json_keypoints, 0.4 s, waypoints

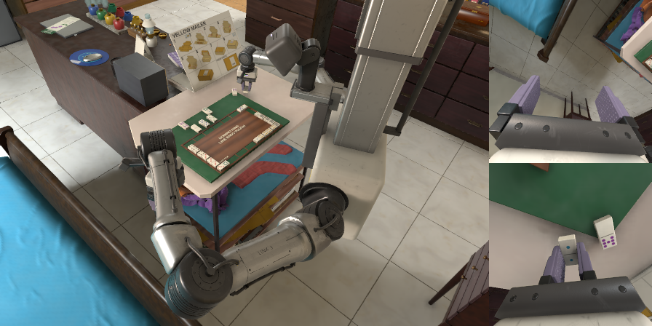R 513 -652 46, 0 0 -100, 99 15 0, 23. L 438 281 303, 0 0 -100, 0 -100 0, 94. Base. Camera 90 761 1010, 20 -67 -72, -95 -31 3
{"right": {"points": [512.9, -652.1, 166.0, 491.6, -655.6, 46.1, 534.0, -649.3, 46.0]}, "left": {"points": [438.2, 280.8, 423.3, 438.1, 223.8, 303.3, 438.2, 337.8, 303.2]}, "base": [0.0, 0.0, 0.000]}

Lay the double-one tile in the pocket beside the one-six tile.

{"right": {"points": [462.1, -520.8, 183.3, 443.1, -519.9, 63.3, 481.0, -521.7, 63.3]}, "left": {"points": [437.8, 281.2, 423.2, 437.7, 224.2, 303.2, 437.8, 338.2, 303.2]}}
